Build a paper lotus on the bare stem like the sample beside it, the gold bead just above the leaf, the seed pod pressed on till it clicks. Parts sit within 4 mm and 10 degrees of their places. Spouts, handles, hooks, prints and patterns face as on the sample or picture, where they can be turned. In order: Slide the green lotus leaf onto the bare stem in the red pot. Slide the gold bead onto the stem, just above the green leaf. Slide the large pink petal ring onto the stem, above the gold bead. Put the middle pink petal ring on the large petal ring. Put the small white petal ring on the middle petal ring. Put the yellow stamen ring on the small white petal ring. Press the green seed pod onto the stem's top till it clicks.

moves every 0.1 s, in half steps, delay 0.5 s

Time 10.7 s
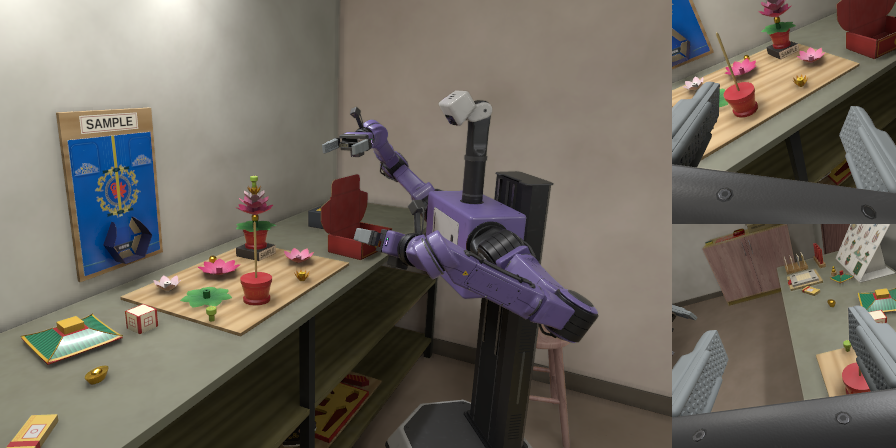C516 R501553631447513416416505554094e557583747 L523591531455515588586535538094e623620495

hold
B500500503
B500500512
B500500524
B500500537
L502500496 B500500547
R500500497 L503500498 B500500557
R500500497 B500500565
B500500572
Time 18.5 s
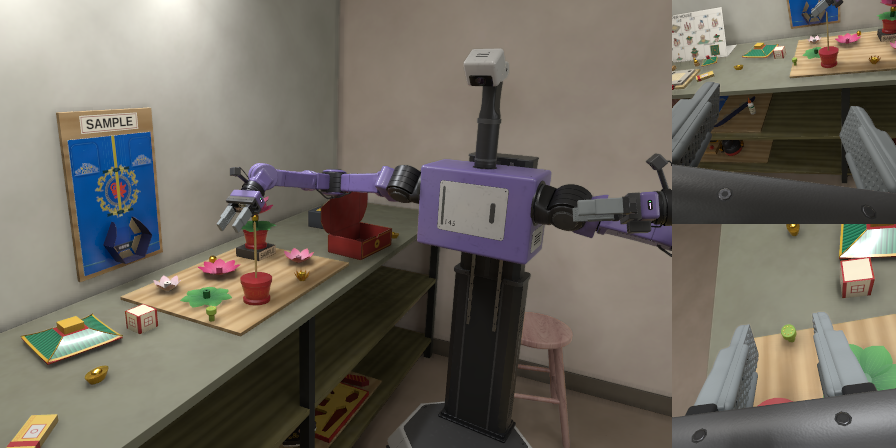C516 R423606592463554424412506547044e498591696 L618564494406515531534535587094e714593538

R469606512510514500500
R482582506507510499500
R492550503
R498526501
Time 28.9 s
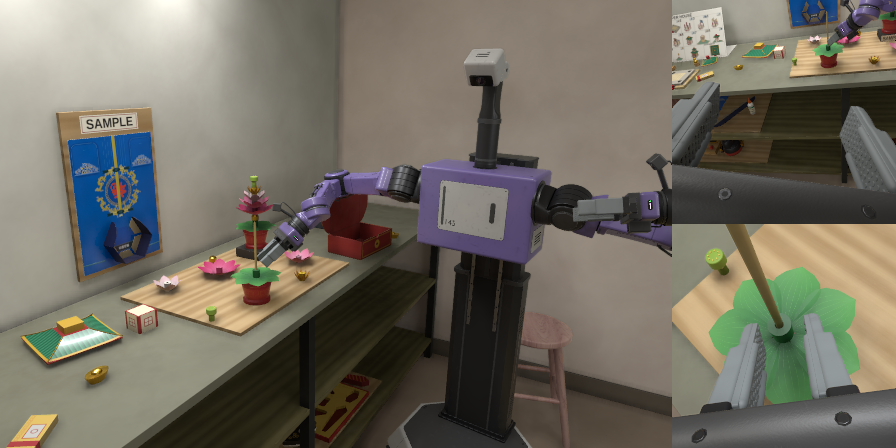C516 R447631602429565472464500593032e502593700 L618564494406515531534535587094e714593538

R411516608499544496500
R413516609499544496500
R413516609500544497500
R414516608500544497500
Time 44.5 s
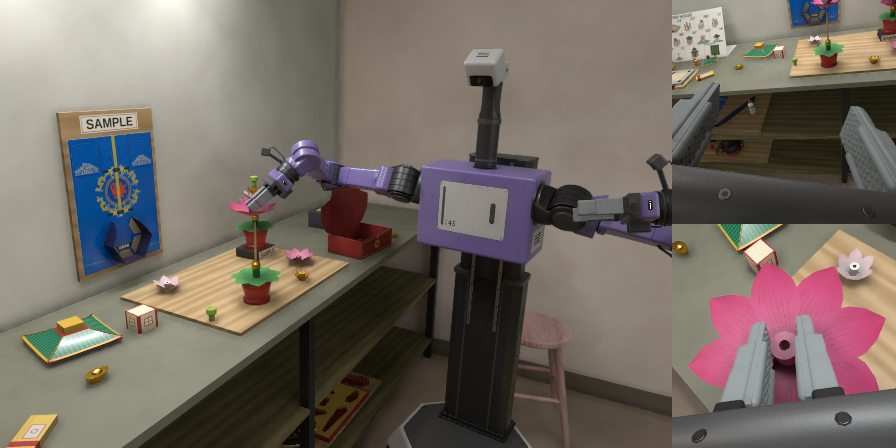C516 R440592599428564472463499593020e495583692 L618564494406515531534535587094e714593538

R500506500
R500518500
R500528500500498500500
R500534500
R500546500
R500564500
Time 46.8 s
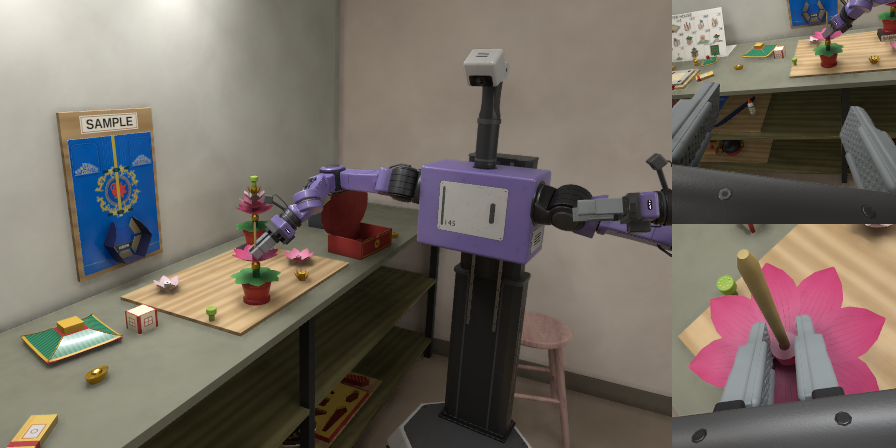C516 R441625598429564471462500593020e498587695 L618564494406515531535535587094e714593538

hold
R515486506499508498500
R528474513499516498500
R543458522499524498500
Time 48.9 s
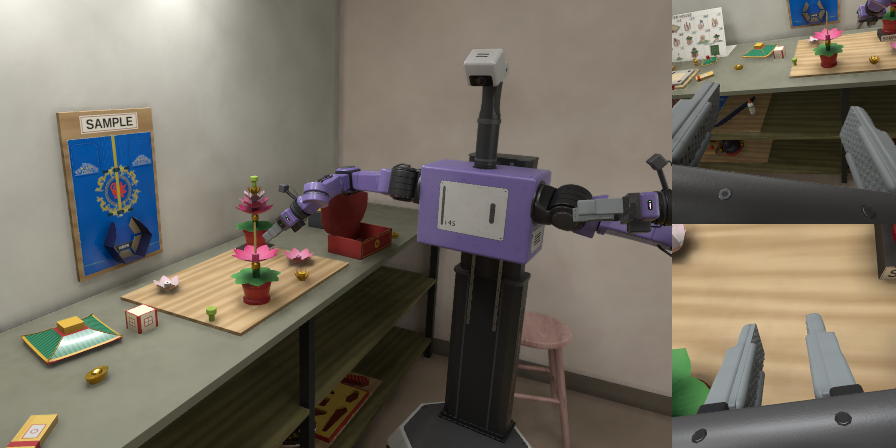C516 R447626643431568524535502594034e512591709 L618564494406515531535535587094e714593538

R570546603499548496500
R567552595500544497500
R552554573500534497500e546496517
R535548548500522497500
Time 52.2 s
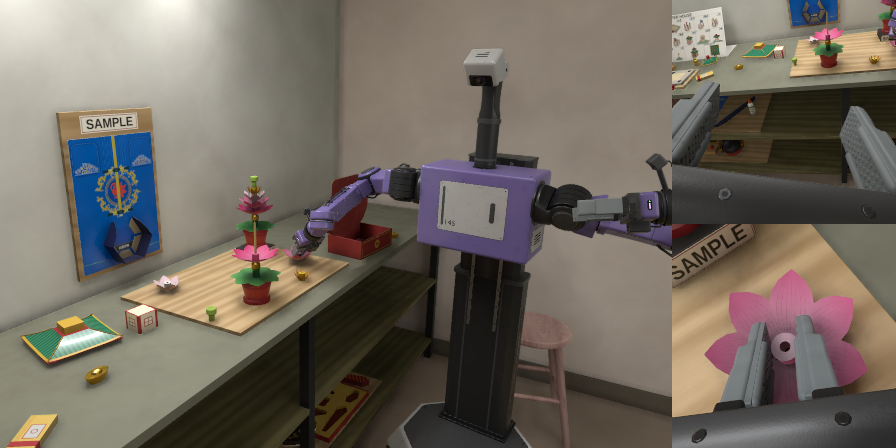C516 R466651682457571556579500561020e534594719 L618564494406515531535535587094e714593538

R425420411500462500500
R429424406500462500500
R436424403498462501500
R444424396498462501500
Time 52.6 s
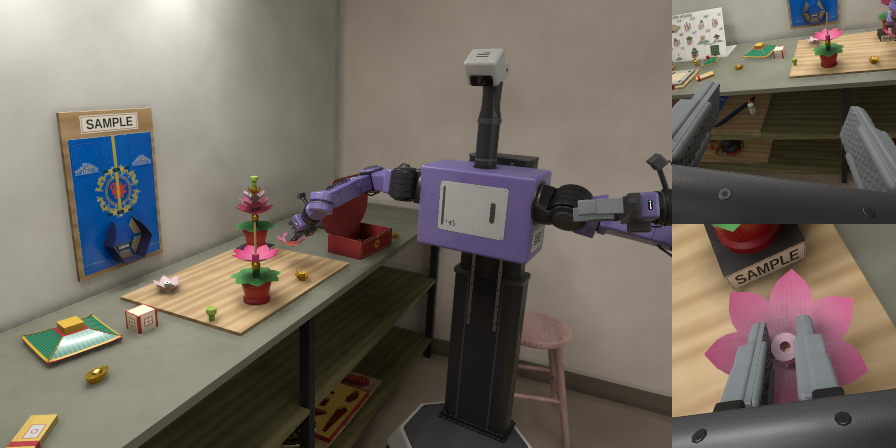C516 R460636675448571547567500574020e535592720 L618564494406515531534535587094e714593538

R456424392498462501500
R466424389498460501500
R480424386500460500500
R490424383501462502500
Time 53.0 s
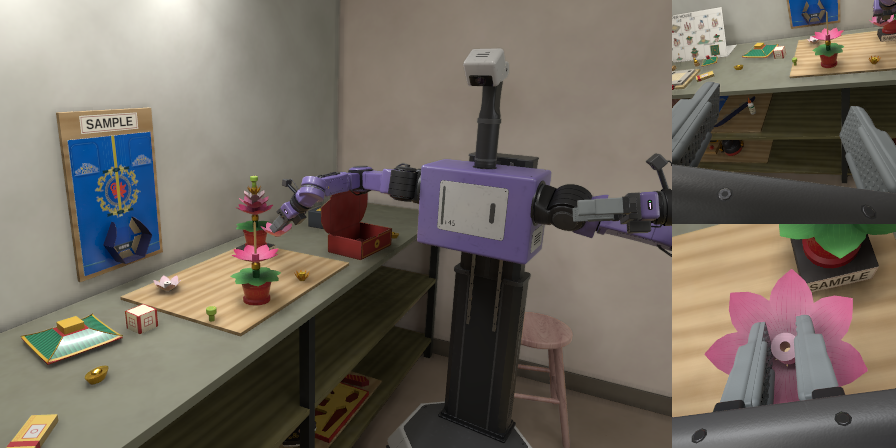C516 R448624661439571536551499586020e523591716 L618564494406515531534535587094e714593538

R500426380501462502500
R507430380498464501500
R511434377498464501500
R509438376498466501500
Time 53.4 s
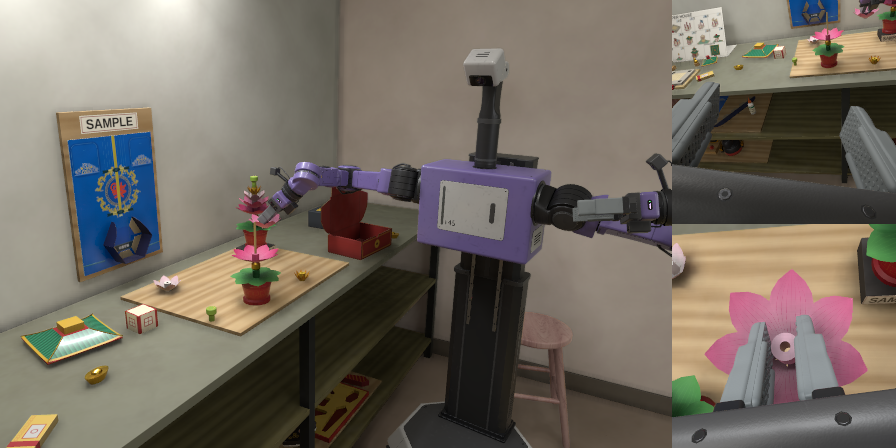C516 R441612644433571522531500595020e512589709 L618564494406515531534535587094e714593538

R505448377500468500500
R500460380500472500500
R495476400500478500500
R494490424500484500500
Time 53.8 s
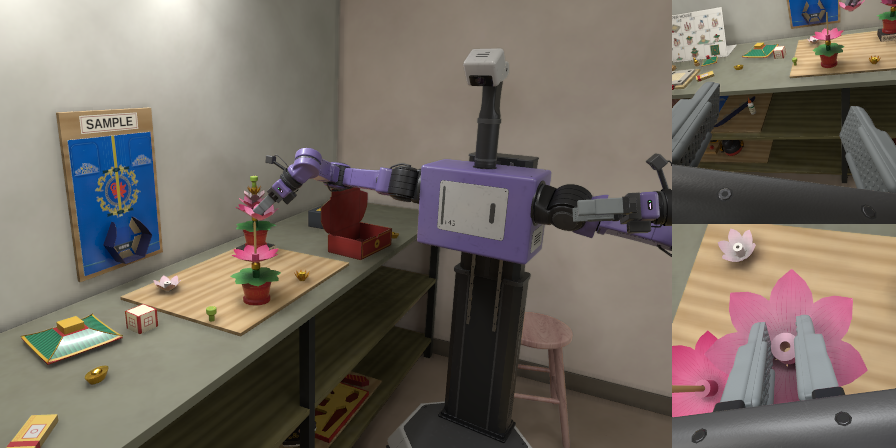C516 R441600625430571508511500599020e501586700 L618564494406515531534535587094e714593538

R494496454
R496500478
hold
hold
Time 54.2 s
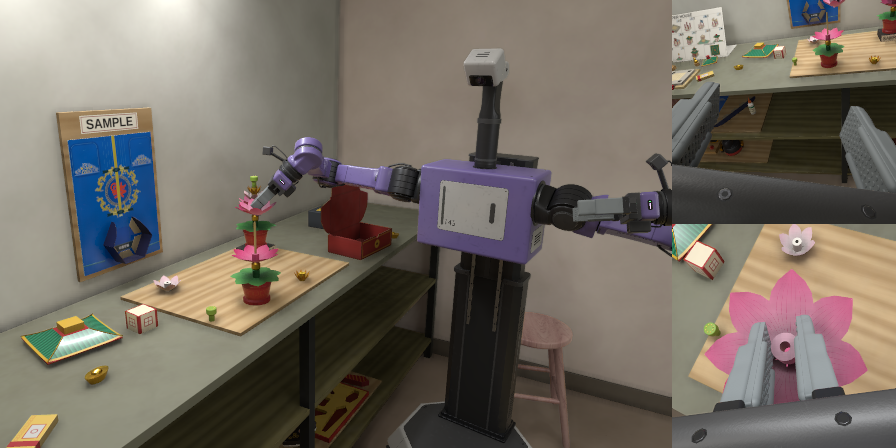C516 R441592606430571496495500600020e493580688 L618564494406515531534535587094e714593538

hold
hold
hold
hold
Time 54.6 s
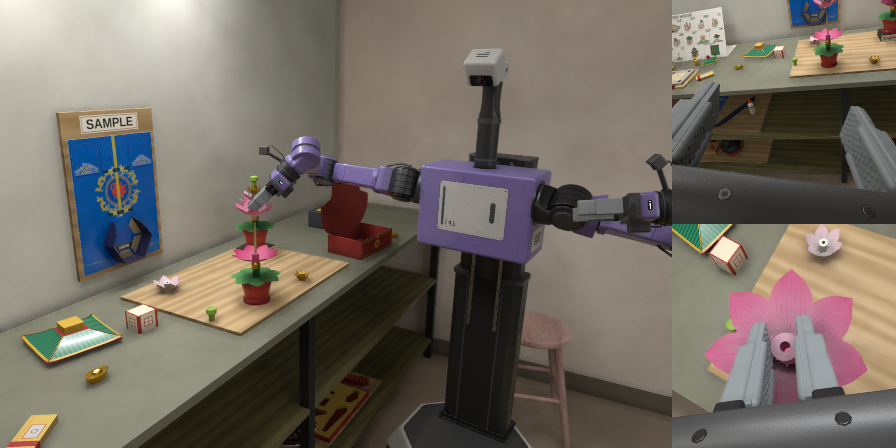C516 R440591598430571493489500599020e489577682 L618564494406515531534535587094e714593538

R500500503
hold
hold
R500500500
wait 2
R500512500
R500522500
R501530502
R501530502
R501540502
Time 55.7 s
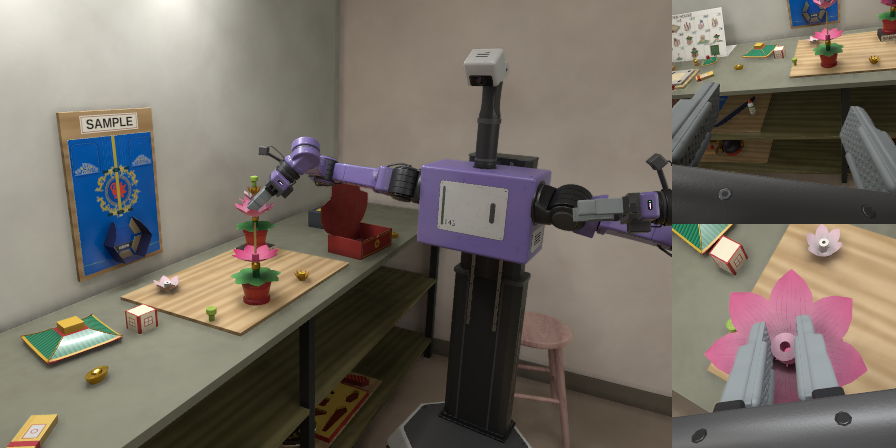C516 R440591598430571493489500599020e489578682 L618564494406515531534535587094e714593538

R500552500
R500574500
R500588500
R500590500
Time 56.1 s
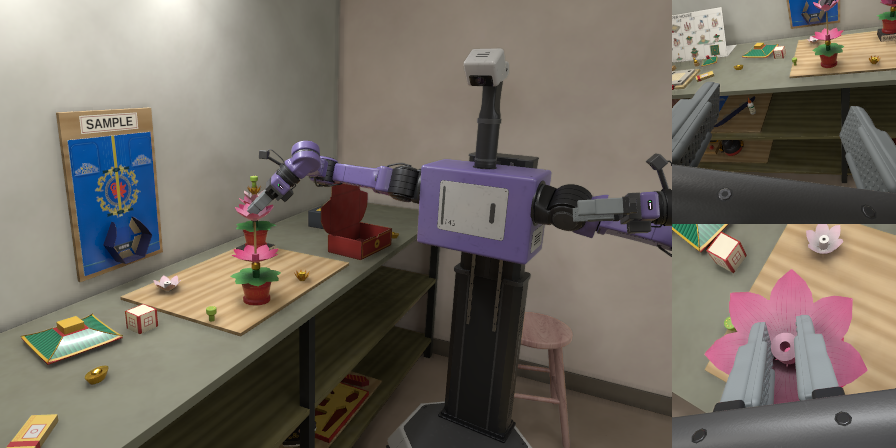C516 R440595598430571493489500599020e490578682 L618564494406515531534535587094e714593538

R500582500
R500566500
R500548500
R500528500
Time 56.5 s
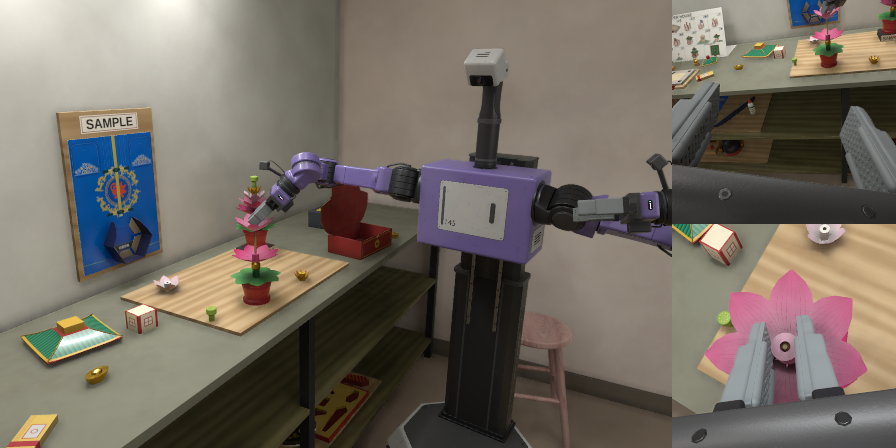C516 R440603598430571493489500599020e490580684 L618564494406515531534535587094e714593538

hold
hold
hold
hold
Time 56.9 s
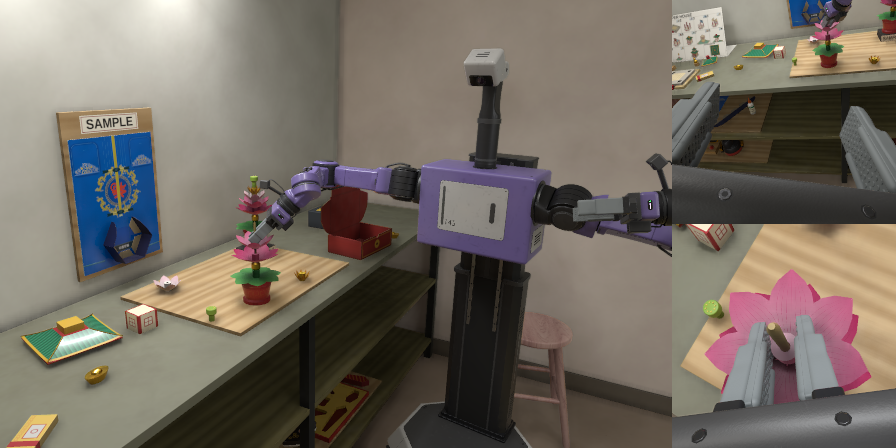C516 R440616598430571493489500599020e491581685 L618564494406515531534535587094e714593538

R500500500500500500510
R500500500500500500508
hold
hold
hold
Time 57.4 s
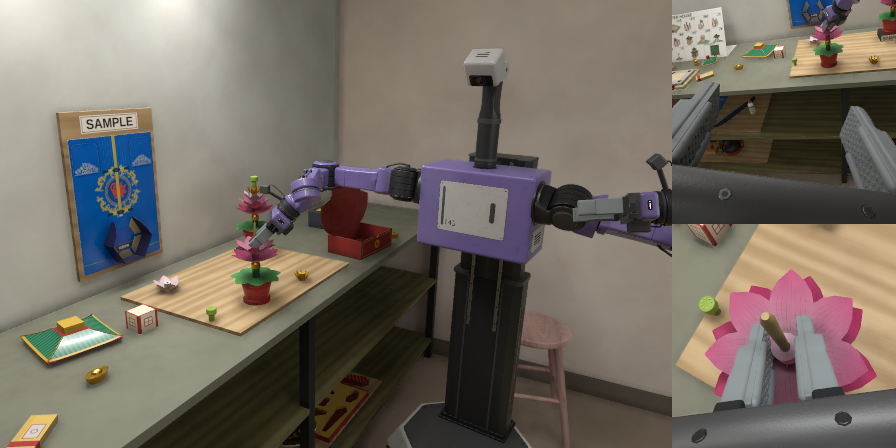C516 R440619598430571493489500599020e491582685 L618564494406515531534535587094e714593538

hold
R500478500498500501500
R500452500498498501500
R500416500498498504500
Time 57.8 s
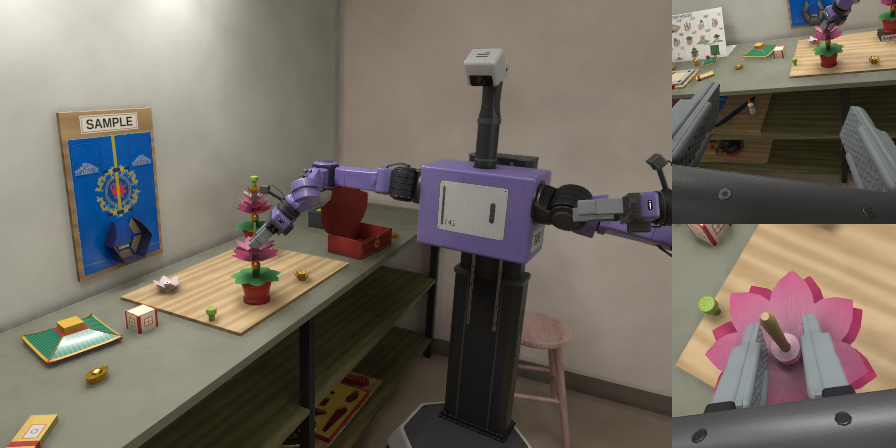C516 R440619598430571493489500599028e491582685 L618564494406515531534535587094e714593538

R501398502500496503500
R492400503500496503500
R479422506500496503500
R450464511499494506500
R421504516499494506500
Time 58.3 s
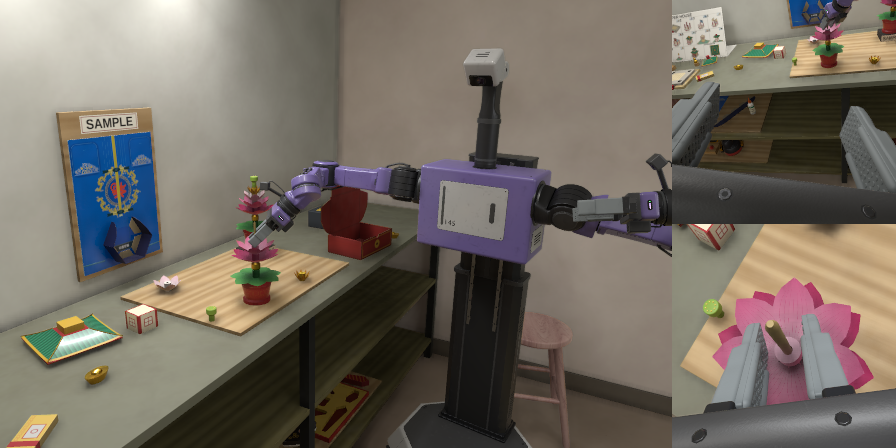C516 R440615598429570492489500599028e491582686 L618564494406515531534535587094e714593538

R398538522499494506500
R386560526499494506500
R379572527499494506500
R377576528499494506506
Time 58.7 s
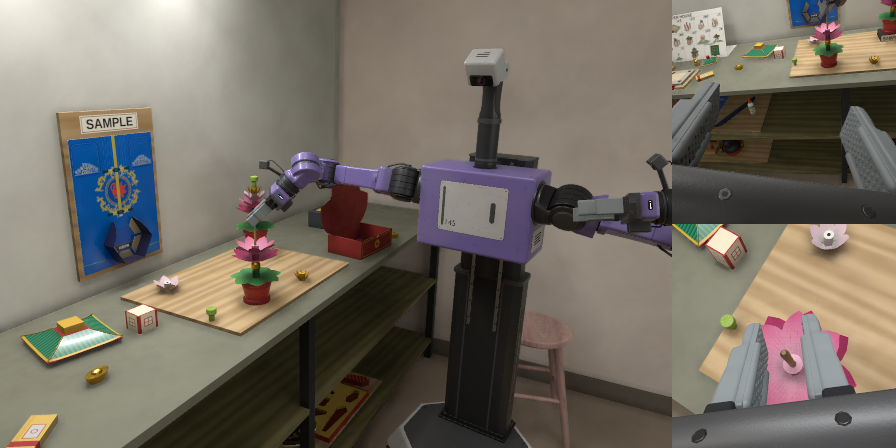C516 R439600599428569490486500599028e491580685 L618564494406515531534535587094e714593538

R377578528497494505500
R377580528497494505500
R377582528498494507500
R377582528498494507500
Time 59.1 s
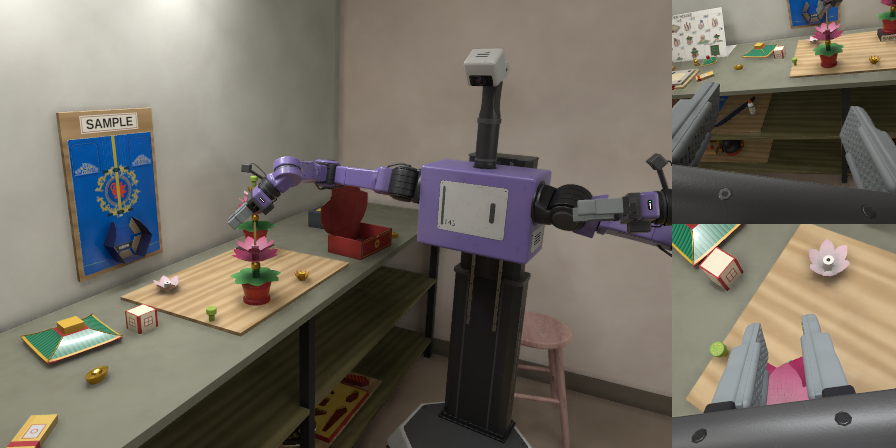C516 R423605602427567488483500599028e492581687 L618564494406515531534535587094e714593538

R379582527499494506500e478510449 Le498500501
R381584527499494506500
R386586526499494506500
R394586524
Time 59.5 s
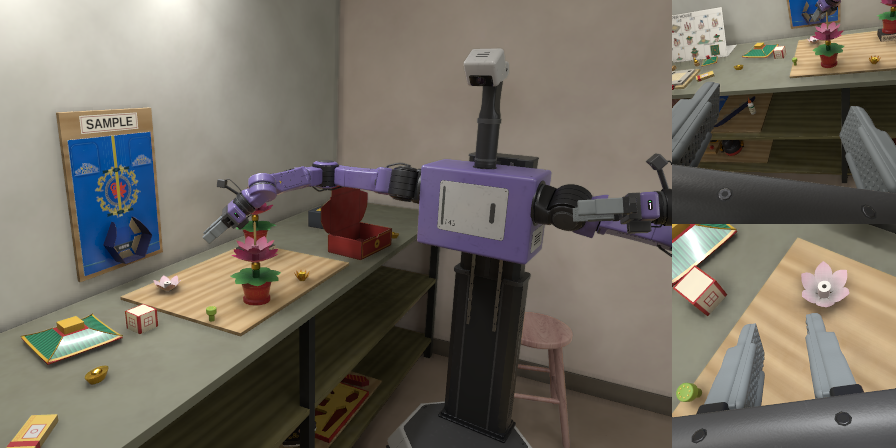C516 R404617606426565485480500598034e491582685 L618564494406515531534535587094e714593538

R416576520498496504500
R443562514498498504500
R469540509
hold
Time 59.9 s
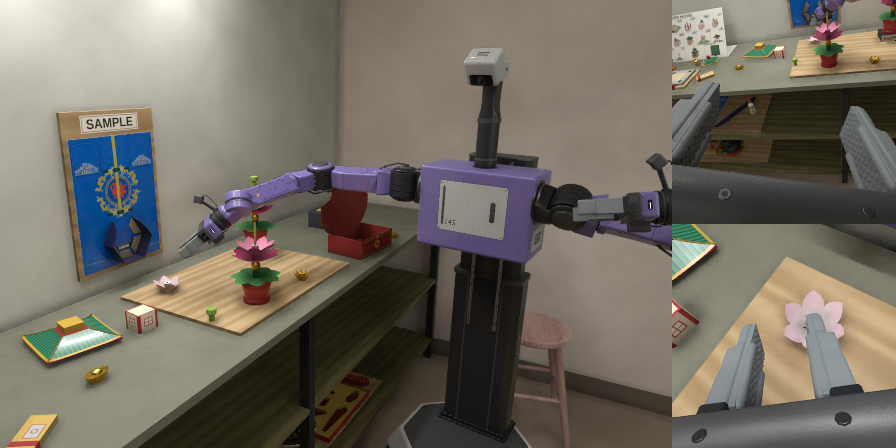C516 R384630610425563482477500597034e487582678 L618564494406515531534535587094e714593538

R494508502
hold
hold
R500500500
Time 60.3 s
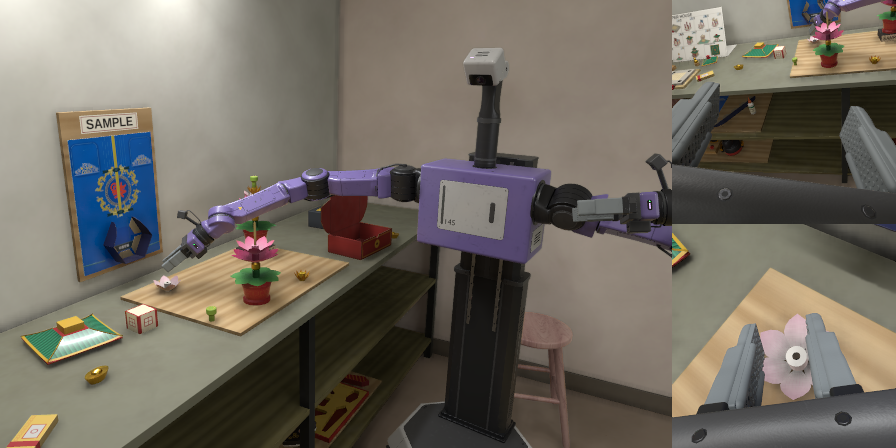C516 R371642613424562480475500597034e484586666 L618564494406515531534535587094e714593538

R500506500500500500494
R500520500
R500536500
R500550500
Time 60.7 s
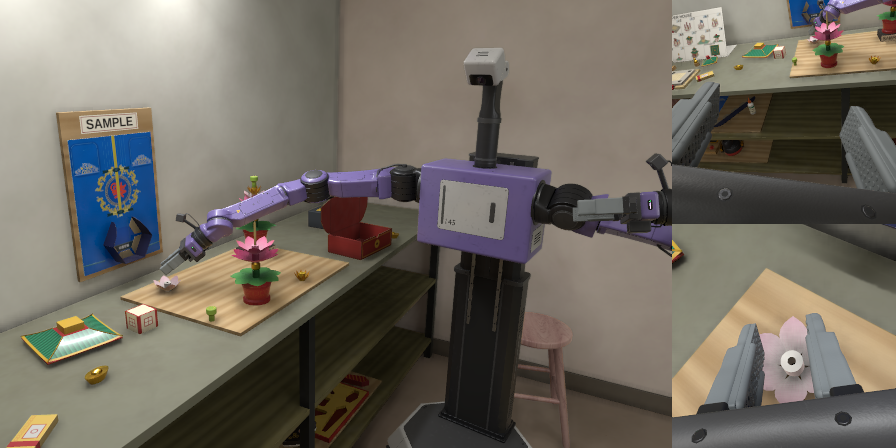C516 R370643614424561480475501597034e483588663 L618564494406515531534535587094e714593538

R500554500
R500548500
R501534502
hold
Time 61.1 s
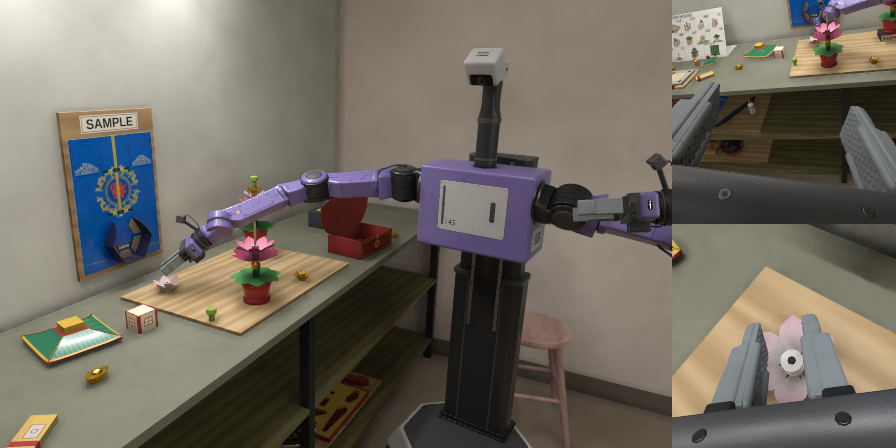C516 R370645614424561480475501597028e483588663 L618564494406515531534535587094e714593538

hold
hold
hold
R500500500
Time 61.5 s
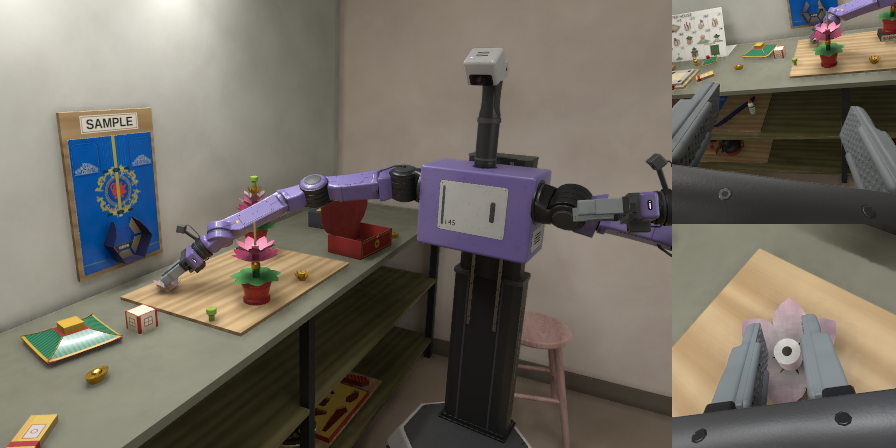C516 R370653614424561480475500597028e483591660 L618564494406515531534535587094e714593538

R500500500500500500489
hold
hold
hold
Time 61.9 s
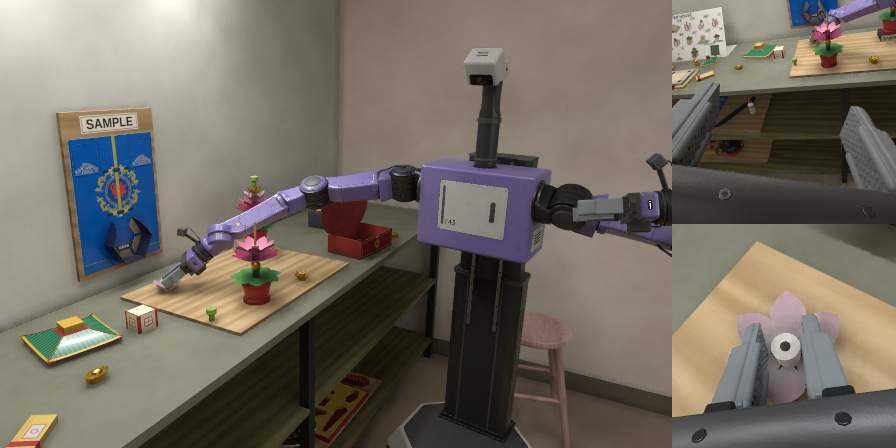C516 R370655614423561480475500597028e483592659 L618564494406515531534535587094e714593538

R500488500500498500496
R502466499
R510436497
R528406493500496500500
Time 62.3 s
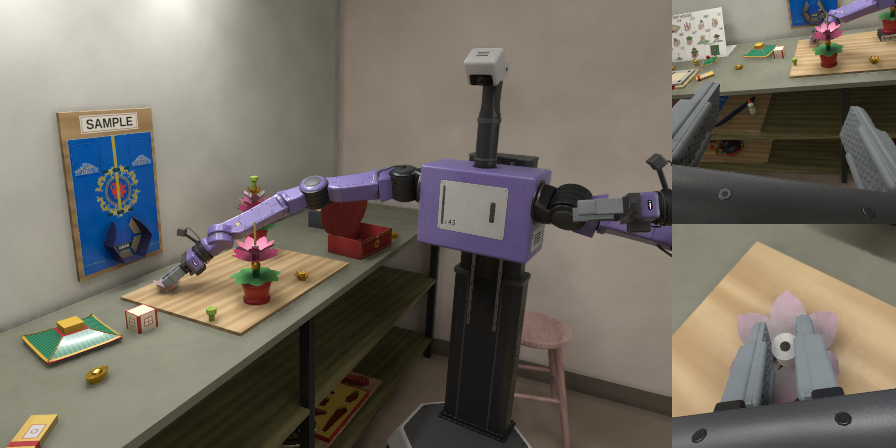C516 R370655614424561480475500597020e483592659 L618564494406515531534535587094e714593538

R547386491500494500500
R566376487500492500500
R578376482500492500500
R586380481500492500500
R592384478500494500500
